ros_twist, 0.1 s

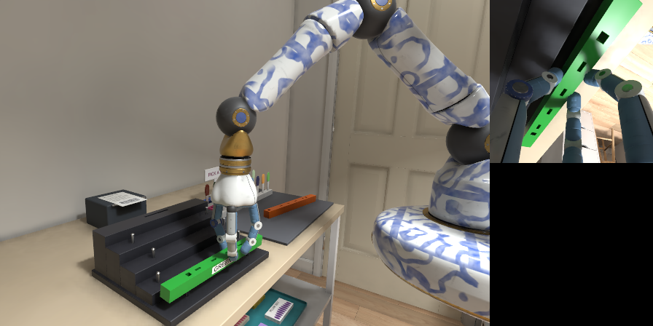R 440 308 59, -1 2 -100, -100 3 1, 26, tips 0 -19 151, 18 14 149, -17 14 149. Base. Camera 131 750 325, 54 -82 -18, -83 -55 3

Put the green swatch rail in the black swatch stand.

twist: {linear: {x: 0.003, y: 0.000, z: -0.020}, angular: {x: 0.00, y: 0.00, z: 0.00}}
gripper: {position: 0.011}
thumb: {thumb_x: 0.000, thumb_y: 0.000, thumb_z: 0.000}
index: {index_x: 0.000, index_y: 0.000, index_z: 0.000}
middle: {middle_x: 0.000, middle_y: 0.000, middle_z: 0.000}
cmd_vel: {linear: {x: 0.000, y: 0.000}, angular: {z: 0.00}}
